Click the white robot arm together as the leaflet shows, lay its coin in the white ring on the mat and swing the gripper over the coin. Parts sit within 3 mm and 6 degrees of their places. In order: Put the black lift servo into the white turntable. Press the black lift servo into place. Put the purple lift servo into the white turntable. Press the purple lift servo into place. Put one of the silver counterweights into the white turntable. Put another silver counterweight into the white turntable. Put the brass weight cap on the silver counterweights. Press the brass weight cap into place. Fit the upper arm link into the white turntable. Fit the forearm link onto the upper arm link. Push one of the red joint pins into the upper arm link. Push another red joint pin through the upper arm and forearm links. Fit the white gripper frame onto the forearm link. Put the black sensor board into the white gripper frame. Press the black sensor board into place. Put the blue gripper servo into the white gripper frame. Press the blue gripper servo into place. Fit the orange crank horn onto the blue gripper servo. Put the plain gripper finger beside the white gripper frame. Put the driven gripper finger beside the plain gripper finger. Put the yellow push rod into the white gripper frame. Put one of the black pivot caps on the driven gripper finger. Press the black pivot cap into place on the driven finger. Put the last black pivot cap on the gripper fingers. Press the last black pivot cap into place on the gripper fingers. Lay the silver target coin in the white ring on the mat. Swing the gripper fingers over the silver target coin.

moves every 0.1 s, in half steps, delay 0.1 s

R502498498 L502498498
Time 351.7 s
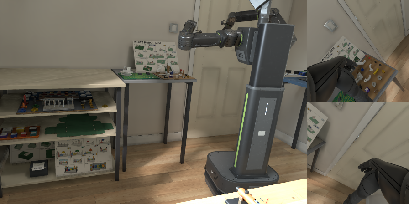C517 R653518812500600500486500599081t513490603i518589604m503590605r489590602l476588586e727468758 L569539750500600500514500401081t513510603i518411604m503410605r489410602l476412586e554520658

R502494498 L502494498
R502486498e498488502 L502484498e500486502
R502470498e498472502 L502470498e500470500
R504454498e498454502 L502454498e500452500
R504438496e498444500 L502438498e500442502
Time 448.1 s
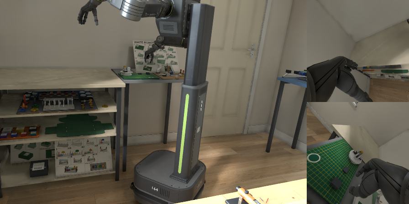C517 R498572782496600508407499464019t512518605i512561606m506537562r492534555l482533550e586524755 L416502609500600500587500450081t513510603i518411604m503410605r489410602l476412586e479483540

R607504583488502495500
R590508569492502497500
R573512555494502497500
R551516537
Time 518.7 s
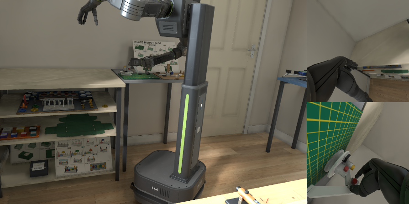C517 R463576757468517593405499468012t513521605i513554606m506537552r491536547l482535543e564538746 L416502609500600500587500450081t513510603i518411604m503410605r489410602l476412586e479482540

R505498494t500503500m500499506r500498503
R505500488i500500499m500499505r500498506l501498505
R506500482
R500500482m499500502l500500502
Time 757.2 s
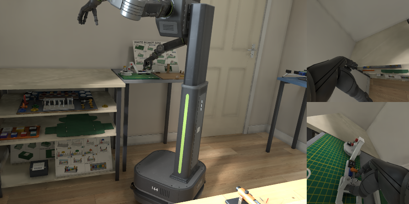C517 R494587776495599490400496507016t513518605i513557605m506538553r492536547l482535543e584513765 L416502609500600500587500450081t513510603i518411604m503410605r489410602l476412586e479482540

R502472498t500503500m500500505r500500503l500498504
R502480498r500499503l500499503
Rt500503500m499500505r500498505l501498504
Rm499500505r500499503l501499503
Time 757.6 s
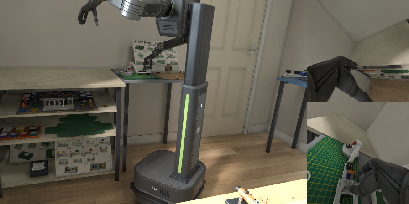C517 R494583776495599490400496507014t513520605i513557605m506537557r492536550l482534546e585510766 L416501609500600500587500450081t513510603i518411604m503410605r489410602l476412586e479482540

Rm500500502r500500503l501499503
Rm500500502r500500502
R502498500m500500502
R506494501500502500500t500503499i500498500r500499502l500500501
R514488501502504500500t500510497i500492498m500499500r500499500l500500499
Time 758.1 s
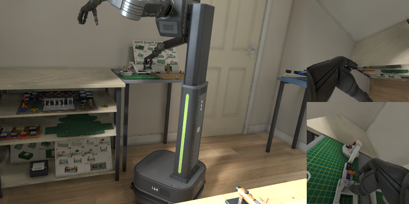C517 R494583776495599490400496507013t513522605i513557605m505537562r492534554l482533549e585510766 L416501609500600500587500450081t513510603i518411604m503410605r489410602l476412586e479482540

R534484501502510500500t500503499i500498499m500500501r500499501l500500501
R558484502504518498500t499498500i499501500
R582486502506528499500m500500501l500500501
R598490501508536499500t500496501
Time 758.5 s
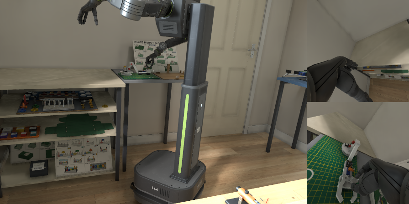C517 R500581777495600492401496514008t513525604i513555605m505537563r492533555l482533550e589506766 L416502609500600500587500450081t513510603i518411604m503410605r489410602l476412586e479482540

R605492498508540499500
R609494494508544497500
R613496497511548495500
R624496502513554493500
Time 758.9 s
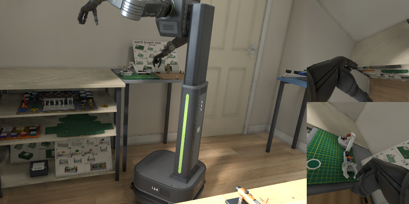C517 R516580776495600497406497534011t513522604i512556605m505536563r492533555l482533550e600496765 L416501609500600500587500450081t513510603i518411604m503410605r489410602l476412586e479482540

R638498507515562491500e615534372
R650498510515568487500e609544348
R656502509515572485500e594562320
R656506509513572485500e569576302
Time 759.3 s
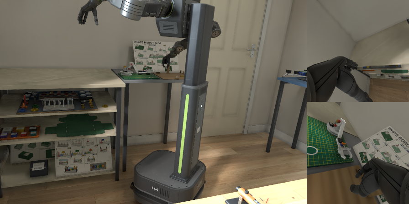C517 R536580777499600504421497562011t513522604i512556605m505536563r492533555l482533550e616500748 L416501609500600500587500450081t513510603i518411604m503410605r489410602l476412586e479482540

R652516505511570485500e541582297
R640526503507562485500e515572325
R623540500505554486500e497558365
R597550499503544488500e487548404
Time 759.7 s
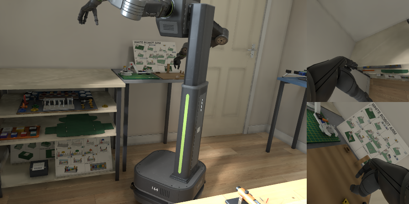C517 R558581778508599509448497585011t513522604i512556605m505536563r492533555l482533550e625510719 L416501608500600500587500450081t513510603i518411604m503410605r489410602l476412586e479482540

R568556499503534490500e480544436
R544554500501524492500e476542458
R524546500500516496500e478534474
R510532499
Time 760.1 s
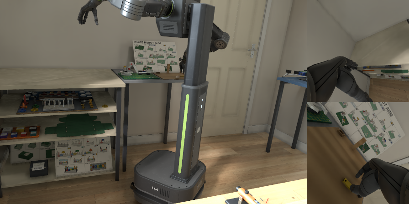C517 R569589778515599508464498593011t513522604i512556605m505536563r492533555l482533550e623517706 L416501609500600500587500450081t513510603i518411604m503410605r489410602l476412586e479482540

R504520498
hold
hold
hold
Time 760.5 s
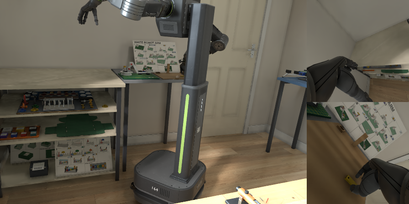C517 R570593778515599508466498594011t513522604i512556605m505536563r492533555l482533550e621520705 L416501609500600500587500450081t513510603i518411604m503410605r489410602l476412586e479482540

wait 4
R500500502
hold
R502500504
hold
hold
hold
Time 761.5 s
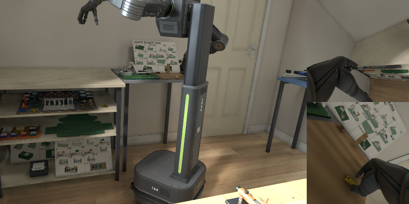C517 R570593779515599507466498594011t513522604i512556605m505536563r492533555l482533550e621520705 L416501609500600500587500450081t513510603i518411604m503410605r489410602l476412586e479482540

R500508500500500498500
R500516500
R500520500
R500520502
hold
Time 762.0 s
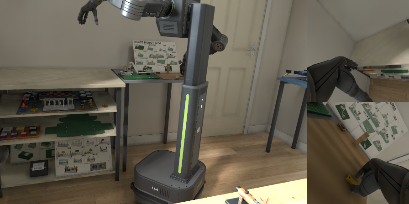C517 R570594778516598507466498594011t513522604i512556605m505536563r492533555l482533550e620521705 L416501609500600500587500450081t513510603i518411604m503410605r489410602l476412586e479482540

hold
hold
hold
Rt500505500i500496500
hold
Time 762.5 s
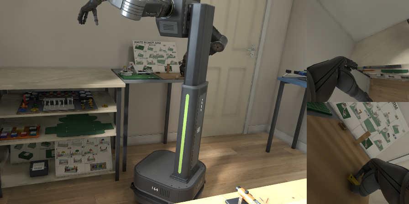C517 R570596779516598508466498594011t513522604i512556605m505536563r492533555l482533550e620522705 L416501608500600500587500450081t513510603i518411604m503410605r489410602l476412586e479482540

hold
Rt500505500i500496500
Rt500505500i500496500
Rt500505500
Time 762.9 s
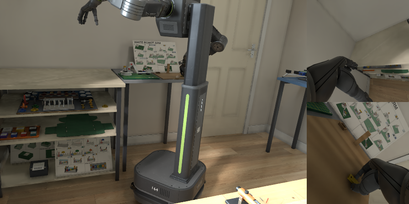C517 R570596779516598507466498594005t512526605i513552605m505536563r492533555l482533550e620522705 L416501608500600500587500450081t513510603i518411604m503410605r489410602l476412586e479482540

Rt501506500i501496500
Rt501505499i501496499m500500499
Rt501509497i501492497m500500498r500501498l500500498
Rt502511496i502490496m500500497r500500497l501500498
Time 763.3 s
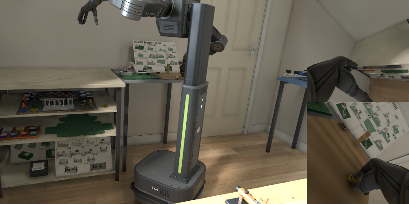C517 R570596779516598507466498594002t512528605i513550606m505536563r492533555l482533550e620522705 L416502608500600500587500450081t513510603i518411604m503410605r489410602l476412586e479482540

Rt502511496
Rt502513496i502490497m500500497r500500498l501500498
Ri501490497m500500497r500500498
Rr500500498l500500498
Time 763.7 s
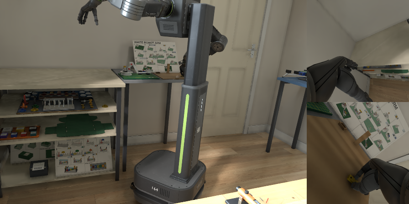C517 R570596779516598507466498594001t512529605i514549605m505536559r492533552l483533548e620522705 L416501608500600500587500450081t513510603i518411604m503410605r489410602l476412586e479482540

Rm500500497r500500498l500500498
hold
Rm500500497r499500498l500500498
R502496502
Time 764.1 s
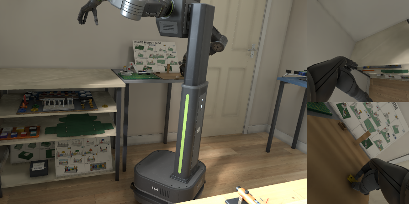C517 R570596779516598508466498594001t512529605i514549605m505537556r492533550l483533546e620522705 L416501608500600500587500450081t513510603i518411604m503410605r489410602l476412586e479482540

R502482502
R494462501500498500500t502510497i501491497m500501498r500501499l500501499
R482440500500496500500t502507498i500494498m500501499
R456428500500492500500t502505498m500501501r500502500l500501500
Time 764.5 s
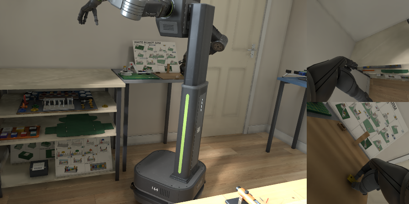C517 R570594779516598508466498594001t512529605i514549606m506537554r492533549l482533544e620521705 L416501609500600500587500450081t513510603i518411604m503410605r489410602l476412586e479482540

R422426499500488500500m500500502r500501501
R386436497500484500500t501507498i501493498m500500502l500500501e478520558
R352450496500480500500i501494498m500499502r500500501
R334468496500478500500i501493498
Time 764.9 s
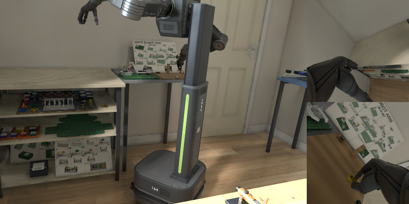C517 R560583779516598509461498592002t513529604i513549606m506537555r492535549l482534544e621520710 L416501608500600500587500450081t513510603i518411604m503410605r489410602l476412586e479482540

R322480495500476500500t501509498i501492497m499500500
R320490495500476502500i502490497m500501499r500501499l500501499
R318494495498474502500t501511497i502489496m500501498
R326498495500476502500t501512496i502489496r500501498
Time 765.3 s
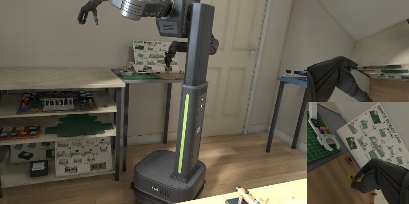C517 R534579778515598511450498587002t513529605i513549605m505537555r492535549l482534545e608531722 L416501609500600500587500450081t513510603i518411604m503410605r489410602l476412586e479482540

R336498496500478500500m500500498l500500499e372548560
R352500496500482502500
R368502497500484502500
R388506497500486502500
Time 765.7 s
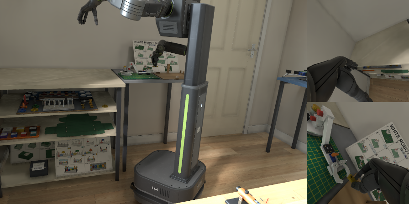C517 R507579778514598512441498580001t513529605i514549605m505538553r492536548l481535543e588539732 L416502609500600500587500450081t513510603i518411604m503410605r489410602l476412586e479482540

R408510497
R434514496500492502500
R458518496
R480516498
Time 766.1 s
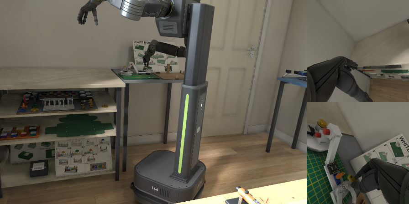C517 R491580777513598513436498577001t513529605i514549605m505538553r492536547l481535543e574543735 L416502609500600500587500450081t513510603i518411604m503410605r489410602l476412586e479482540

R492512499t501508498i501492498
Rt501505499i501495499m500500501r500500501l501500501
Ri501494498m500500502
R502500500m500499503r500499502l501499502
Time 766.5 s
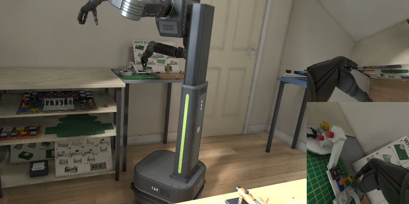C517 R488582777512598513435498576002t513529605i514550606m505538553r492536548l481535543e572543734 L416502609500600500587500450081t513510603i518411604m503410605r489410602l476412586e479482540

hold
hold
hold
hold
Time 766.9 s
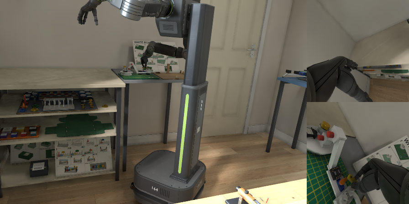C517 R488582777512598513435498576002t513528605i514549605m505537556r492535550l482534545e572543734 L416502609500600500587500450081t513510603i518411604m503410605r489410602l476412586e479482540

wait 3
R504500500
R504500500498502502500
R504502500
R504506500
R502508500500500502500
R502510500
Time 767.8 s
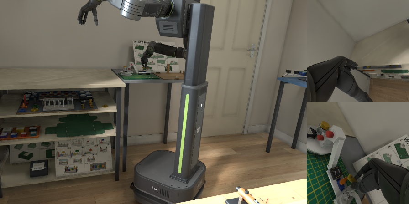C517 R489583777512599512436498576002t513528605i514549605m505537556r492535550l482534545e572543734 L416502609500600500587500450081t513510603i518411604m503410605r489410602l476412586e479482540

R502510500
R502512500
R502510500
hold
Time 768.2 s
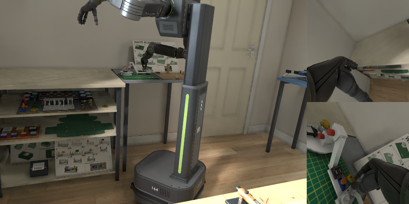C517 R489585777511599512435498576002t513528605i514549605m505537556r492535550l482534545e572544734 L416502609500600500587500450081t513510603i518411604m503410605r489410602l476412586e479482540

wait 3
Rt500503499i500497499
Rt500499500i500499500
Ri500501500
Rt500498500i500502500
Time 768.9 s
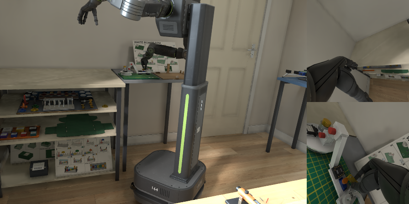C517 R489585777511599512435498576004t513527605i514550606m505537556r492535550l482534545e572544733 L416502609500600500587500450081t513510603i518411604m503410605r489410602l476412586e479482540

Rt500498500i500502500
Rt500497500i500503500
Rm500500502r500500501l500500501
Ri499502500m500501503r500499503l500499502
Rt500500499m500501503r500499504
Rm500501503r500499504l500499502
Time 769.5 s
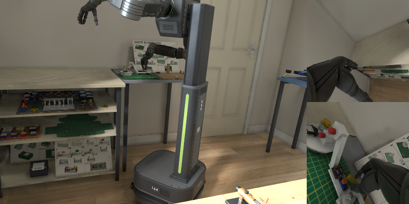C517 R489585777511599512435498576008t512524605i514553606m505537558r492535551l482533546e572544733 L416502609500600500587500450081t513510603i518411604m503410605r489410602l476412586e479482540

R502494500t500501500r500500502
R502486500t500501500r500500502l500500501
R502482500m500500501l501500501
Rl501500501
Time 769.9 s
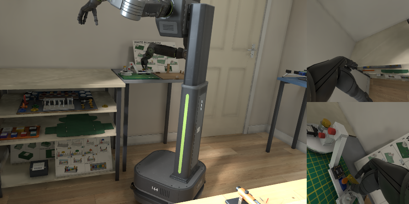C517 R489585777511599512435498576008t513525605i513554606m506538560r492534554l482532548e572544734 L416502609500600500587500450081t513510603i518411604m503410605r489410602l476412586e479482540

R502492500l500500501
Rm500499501l500500501
hold
hold
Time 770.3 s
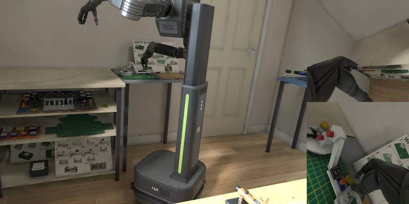C517 R489583777511599512435498576007t513525605i513554606m506537562r492534555l482532549e572543734 L416502609500600500587500450081t513510603i518411604m503410605r489410602l476412586e479482540

R512492503t500498500i500502500
R522486506t500496500i500503500
R543482510500498502500
R567484514498498502500
R595486519498496504500
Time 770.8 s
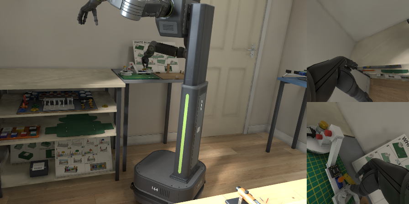C517 R491581778511599512435497576011t513522605i513556606m506537562r492534555l482532550e575543734 L416502609500600500587500450081t513510603i518411604m503410605r489410602l476412586e479482540

R618490525496494504500
R640492529495494506500
R656496533493492505500
R668498534493492505500e645398494
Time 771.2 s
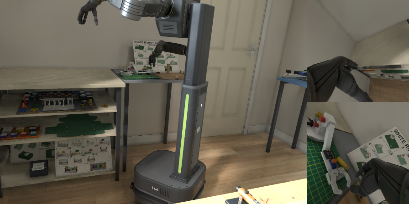C517 R507580781508599511433497575012t513522605i513556606m506537562r492534555l482532550e591537735 L416502609500600500587500450081t513510603i518411604m503410605r489410602l476412586e479482540

R671498534493490505500
R673498535493490505500
R671498534493490505500
R670500534493490505500e585390474
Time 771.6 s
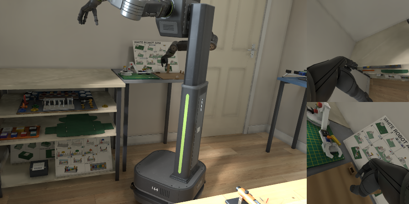C517 R533580786504600507430498571012t513522605i513556606m506537562r492534555l482532550e613520733 L416501609500600500587500450081t513510603i518411604m503410605r489410602l476412586e479482540

R668504534493492505500e565410468
R656510533495494506500e547430470
R644518532496494504500e532452477
R622528528498496504500e516484477
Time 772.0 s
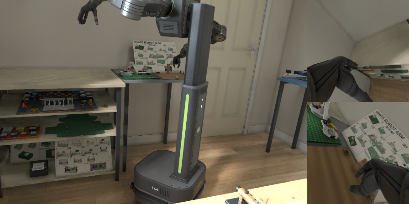C517 R559581791501600503426498567012t513522605i513556606m506537562r492534555l482532550e625504729 L416501609500600500587500450081t513510603i518411604m503410605r489410602l476412586e479482540

R602538524e503522468
R575546517500498502500e489550465
R549550509498498502500e479564466
R526544504e476558474
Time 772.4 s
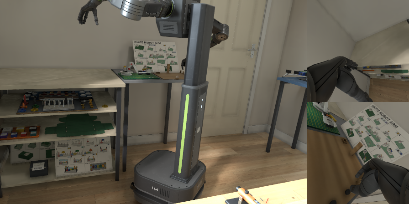C517 R576586795499600502425498566012t513522605i513556606m506537562r492534555l482532550e627504725 L416501609500600500587500450081t513510603i518411604m503410605r489410602l476412586e479482540

R512536501e480546482
Re487530491
hold
hold
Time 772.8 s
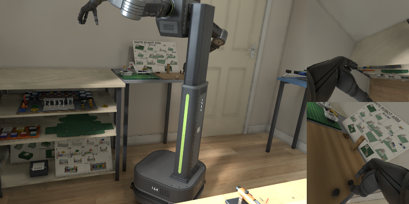C517 R579592795498600501424498565012t513522605i513556606m506537562r492534555l482532550e623513722 L416501609500600500587500450081t513510603i518411604m503410605r489410602l476412586e479482540

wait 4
R500500500
hold
R498502500
hold
hold
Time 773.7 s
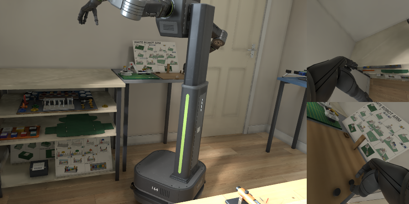C517 R579592795498600501424498565012t513522605i513556606m506537562r492534555l482532550e623513721 L416501609500600500587500450081t513510603i518411604m503410605r489410602l476412586e479482540

hold
R498506498500498500500
R498514498
R498520498
R498520498
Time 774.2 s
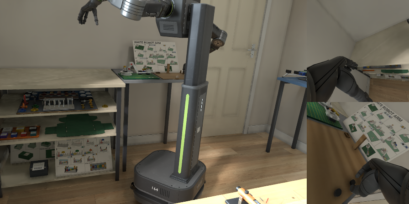C517 R579594795498600501424498565012t513522605i513556606m506537562r492534555l482532550e623514721 L416501609500600500587500450081t513510603i518411604m503410605r489410602l476412586e479482540

hold
hold
hold
hold
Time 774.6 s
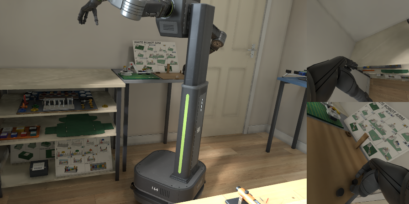C517 R579596795498600501424498565012t513522605i513556606m506537562r492534555l482532550e622516721 L416501609500600500587500450081t513510603i518411604m503410605r489410602l476412586e479482540

Rt500504500i500496500
Rt500506500i500494500
Ri500494500
Rt500505500i501494500
Rt500505500i501494500
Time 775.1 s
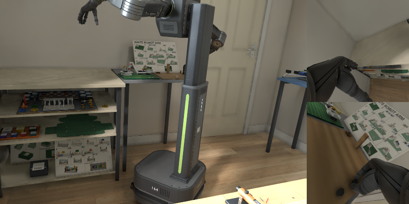C517 R579596795498600501424498565005t513526605i513551606m506537562r492534555l482532550e622516721 L416501609500600500587500450081t513510603i518411604m503410605r489410602l476412586e479482540

Rt500502499i500496499
Rt501507498i501492497m500500499r500500499l500501499
Rt501511496i502489495m500500497r500500497l501500498
hold
